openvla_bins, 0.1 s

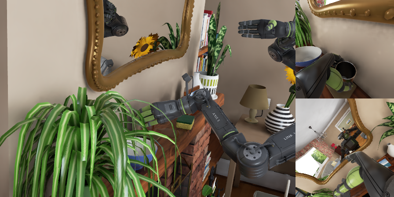R 406 -274 1502, -76 20 -62, -65 -26 71, 96, tips 15 -12 123, 21 106 124, 4 106 125, -13 107 122, -28 104 102. L -4 68 1460, -59 40 70, 77 3 64, 64, tips 16 -10 124, 21 -89 126, 4 -88 125, -12 -85 122, -27 -86 109. Camera 581, 9 -95 -29

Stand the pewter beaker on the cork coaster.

128 128 128 128 128 128 255 128 128 128 128 128 128 128 128 128 128 128 128 128 128 128 128 128 129 128 128 128 129 128 127 128 128 128 128 128 128 128 128 128 128 128 128 128
